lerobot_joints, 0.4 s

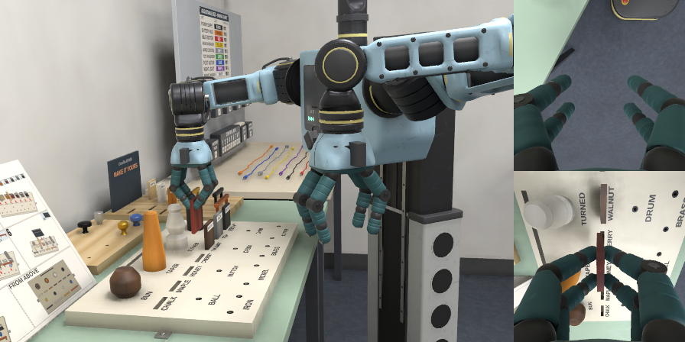R joints 80 44 -83 122 -96 94 112, 378 -115 953, -2 0 -100, -82 57 1, 1, tips 18 -7 130, 19 10 131, -19 10 130, -19 -8 130. L joints 49 109 -44 137 -77 85 -147, 303 362 1013, 0 0 -100, -100 0 0, 60, tips 18 38 131, 19 -38 131, -19 -38 131, -19 38 131. Torso joints 704. Base. Camera 688 984 1238, -38 -91 -19, -92 39 -4
{"right_j1.pos": 79.7, "right_j2.pos": 43.9, "right_j3.pos": -83.0, "right_j4.pos": 121.8, "right_j5.pos": -95.6, "right_j6.pos": 93.8, "right_j7.pos": 112.3, "right_grip.pos": 1, "right_thumb_x.pos": 18.5, "right_thumb_y.pos": -7.5, "right_thumb_z.pos": 130.4, "right_index_x.pos": 18.6, "right_index_y.pos": 9.9, "right_index_z.pos": 130.7, "right_middle_x.pos": -18.6, "right_middle_y.pos": 9.6, "right_middle_z.pos": 130.4, "right_ring_x.pos": -18.6, "right_ring_y.pos": -7.8, "right_ring_z.pos": 130.4, "left_j1.pos": 48.6, "left_j2.pos": 108.8, "left_j3.pos": -44.1, "left_j4.pos": 137.0, "left_j5.pos": -77.1, "left_j6.pos": 85.2, "left_j7.pos": -147.0, "left_grip.pos": 54, "left_thumb_x.pos": 18.4, "left_thumb_y.pos": 38.1, "left_thumb_z.pos": 131.1, "left_index_x.pos": 18.6, "left_index_y.pos": -38.2, "left_index_z.pos": 130.8, "left_middle_x.pos": -18.6, "left_middle_y.pos": -38.2, "left_middle_z.pos": 130.9, "left_ring_x.pos": -18.6, "left_ring_y.pos": 38.0, "left_ring_z.pos": 130.7, "t1.pos": 704.1, "forward.pos": 0.0, "left.pos": 0.0, "turn_left.pos": 0.0}

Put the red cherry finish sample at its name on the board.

{"right_j1.pos": 75.3, "right_j2.pos": 40.7, "right_j3.pos": -86.9, "right_j4.pos": 118.9, "right_j5.pos": -102.3, "right_j6.pos": 89.2, "right_j7.pos": 113.0, "right_grip.pos": 0, "right_thumb_x.pos": 18.0, "right_thumb_y.pos": 15.6, "right_thumb_z.pos": 116.4, "right_index_x.pos": 18.6, "right_index_y.pos": -25.7, "right_index_z.pos": 105.0, "right_middle_x.pos": -18.6, "right_middle_y.pos": -24.6, "right_middle_z.pos": 106.0, "right_ring_x.pos": -18.6, "right_ring_y.pos": 25.4, "right_ring_z.pos": 106.0, "left_j1.pos": 48.7, "left_j2.pos": 108.8, "left_j3.pos": -44.2, "left_j4.pos": 137.0, "left_j5.pos": -77.0, "left_j6.pos": 85.1, "left_j7.pos": -147.1, "left_grip.pos": 54, "left_thumb_x.pos": 18.3, "left_thumb_y.pos": 38.1, "left_thumb_z.pos": 131.0, "left_index_x.pos": 18.6, "left_index_y.pos": -38.8, "left_index_z.pos": 130.8, "left_middle_x.pos": -18.6, "left_middle_y.pos": -38.4, "left_middle_z.pos": 130.9, "left_ring_x.pos": -18.6, "left_ring_y.pos": 38.2, "left_ring_z.pos": 130.7, "t1.pos": 704.2, "forward.pos": 0.0, "left.pos": 0.0, "turn_left.pos": 0.0}
